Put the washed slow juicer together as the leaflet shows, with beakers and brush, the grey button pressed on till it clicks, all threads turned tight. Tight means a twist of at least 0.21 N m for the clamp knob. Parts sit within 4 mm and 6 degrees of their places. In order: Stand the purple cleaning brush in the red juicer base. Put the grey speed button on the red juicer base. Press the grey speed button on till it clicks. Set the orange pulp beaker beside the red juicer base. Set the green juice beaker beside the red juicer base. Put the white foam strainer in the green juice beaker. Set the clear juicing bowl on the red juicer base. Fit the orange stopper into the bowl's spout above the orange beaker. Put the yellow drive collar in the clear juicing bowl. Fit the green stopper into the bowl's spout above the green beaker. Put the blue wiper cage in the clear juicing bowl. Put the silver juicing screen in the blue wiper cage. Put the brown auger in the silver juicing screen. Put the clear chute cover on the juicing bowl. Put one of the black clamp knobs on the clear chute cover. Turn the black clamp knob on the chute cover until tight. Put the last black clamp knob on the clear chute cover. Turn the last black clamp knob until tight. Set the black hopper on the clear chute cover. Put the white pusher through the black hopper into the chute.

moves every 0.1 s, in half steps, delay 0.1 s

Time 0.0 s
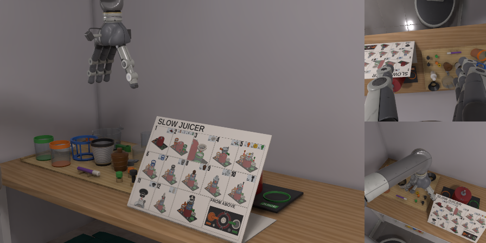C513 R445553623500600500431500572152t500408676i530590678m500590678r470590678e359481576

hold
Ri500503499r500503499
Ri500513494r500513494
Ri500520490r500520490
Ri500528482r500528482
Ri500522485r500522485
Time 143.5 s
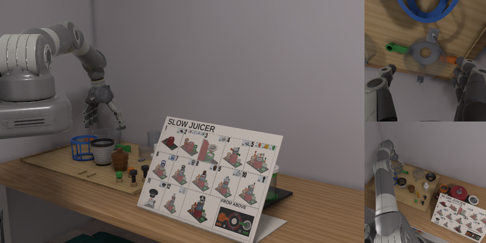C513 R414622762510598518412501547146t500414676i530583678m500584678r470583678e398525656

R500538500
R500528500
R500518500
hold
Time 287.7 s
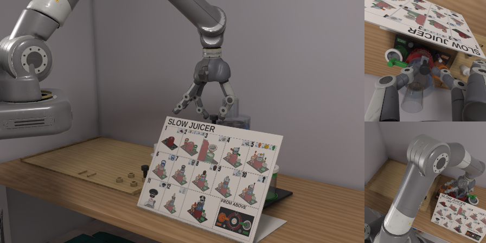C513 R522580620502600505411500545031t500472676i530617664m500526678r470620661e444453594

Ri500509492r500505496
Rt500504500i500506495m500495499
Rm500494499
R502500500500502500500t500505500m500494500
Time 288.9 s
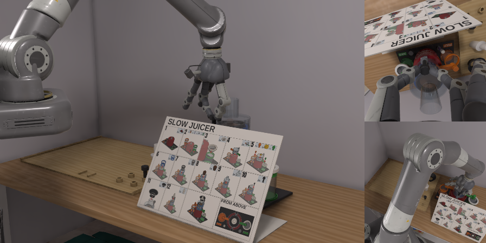C513 R522580620503600505466497594020t500476675i530613666m500520677r470613666e441454601

R498498498502562502500i500492505r500492505e489508522
Ri500494504r500492505
R500498498500502500500i500497502m500480492r500492505
R500498498i500496502r500492505
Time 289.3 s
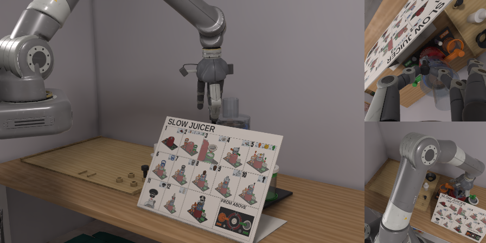C513 R522580620503600505493496600020t500476675i530606671m500520678r470604672e440455604

R500498498500498500500t500509497i500498501m500485494r500495502
R498498498500494500500t500503499i500499500m500495498r500502499
R498498500500484500500t500499500i500503498m500501500r500506497
R500498500498458498500t500498500m500502500
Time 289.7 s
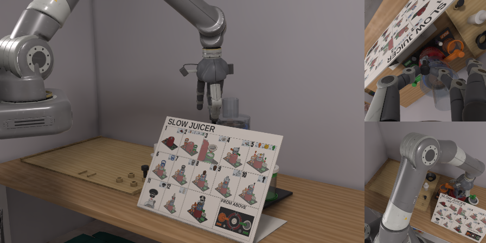C513 R522580620503600505483496598023t500475675i530605671m500522678r470603673e440455603

R500500500499432496500t500496500i500502499m500503500
R500500500499422496500e509492475
R500500500498420498500
R500500500497420497500t500499500i500508495m500503500r500508494
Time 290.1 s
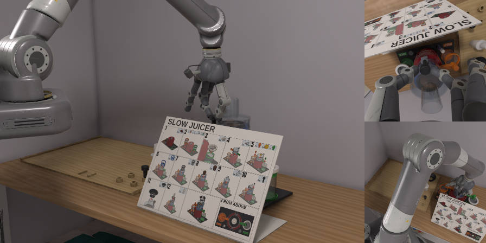C513 R522580620503600505436498577029t500472675i530607671m500524678r470605672e442453598

R500500500497426495500i500513491r500512492
R500498500498454498500r500513490
Rt500499501i500507494r500512491
Ri500505496r500506495
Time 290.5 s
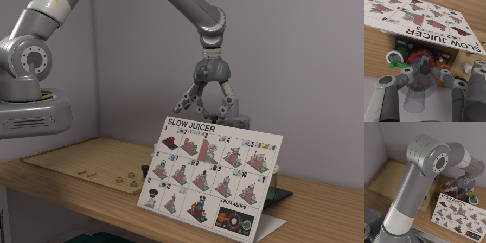C513 R522580619503600504413500549031t500472675i530618663m500527678r470617663e444453595

Ri500505496r500505496
Rt500504500i500507494m500496500r500505496
R500506500t500507500m500493500
R500510500t500508498i500501499m500489497r500501499
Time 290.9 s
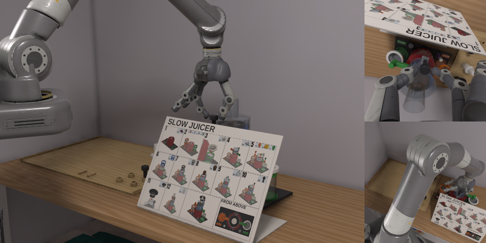C513 R522580620503600504413500550027t500474676i530624658m500524678r470623659e444453595

R500508500500504500500t500503500i500501499m500497500r500502498
R500502500502510500500t500506498m500492497
R500502500502522500500t500516494i500497502m500475490r500499501e496502511
R500502500502532502500t500527488i500493506m500460479r500495504
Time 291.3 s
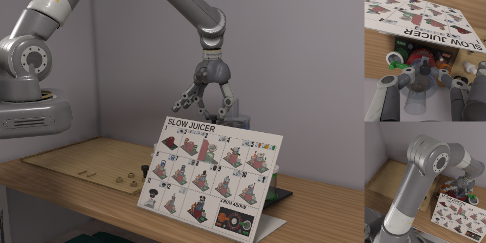C513 R522581619503600505418499558021t500476675i530623658m500521677r470622660e444453596

R500502500500538502500t500529487i500493506m500457477r500492506
R500502500500540502500i500492506r500491507
R500502500502540502500i500492506r500492506
R500502500502536502500i500492506r500492505
